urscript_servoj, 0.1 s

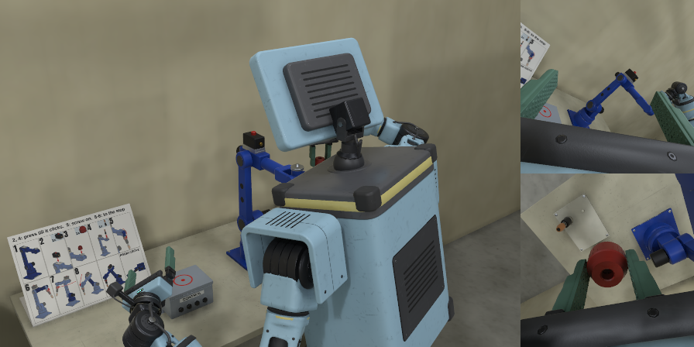R joints 93 77 -60 104 -87 110 -119, 397 -468 436, 1 0 -100, 57 82 1, 43. L joints 2 25 26 124 -67 53 -25, 407 301 418, 66 -72 19, -68 -47 56, 110. Torso joints 496. Base. Camera -490 1024 1133, 56 -73 -39, -80 -61 -1
servoj([1.6184, 1.3423, -1.0393, 1.8089, -1.5261, 1.9173, -2.0734]) # right
rq_move(155) # right
servoj([0.0395, 0.4390, 0.4569, 2.1629, -1.1759, 0.9320, -0.4301]) # left
rq_move(0) # left
set_torso([0.496])
set_base([0.000, 0.000, 0.0000])

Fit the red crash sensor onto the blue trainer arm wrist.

servoj([1.7824, 1.2624, -1.1110, 1.7675, -1.4838, 2.0084, -2.2300]) # right
rq_move(178) # right
servoj([0.0355, 0.4371, 0.4560, 2.1600, -1.1761, 0.9341, -0.4335]) # left
set_torso([0.497])
set_base([0.000, 0.000, -0.0001])
